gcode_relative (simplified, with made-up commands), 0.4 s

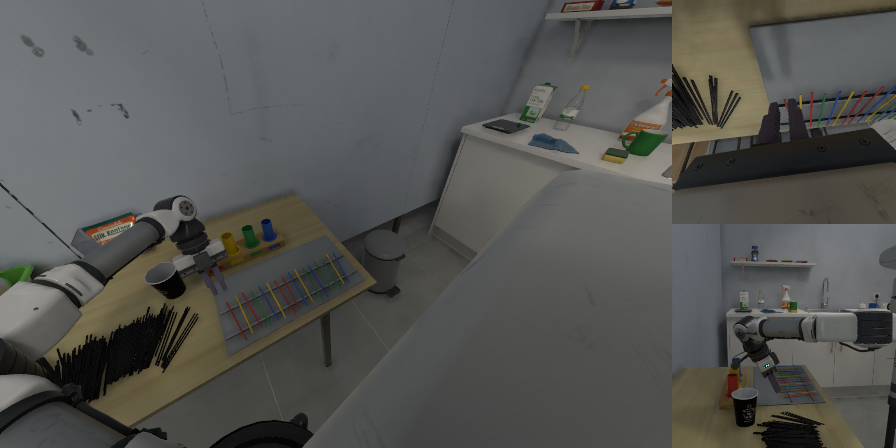R 706 -49 52, -43 0 -90, -1 -100 0, 13. Base. Camera 234 -56 570, 58 -50 -64, -66 -75 0

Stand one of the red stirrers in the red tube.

G91 G1 X-16.2 Y1.0 Z-29.7 A-0.3 B-0.4 C0.0 S12.9
